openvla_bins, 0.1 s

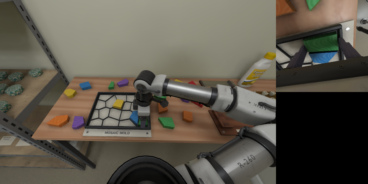R 24 123 536, 0 71 71, -3 71 -71, 85. Base. Camera 502, 0 -71 -71

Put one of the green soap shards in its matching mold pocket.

130 123 125 128 132 132 220 128 128 128
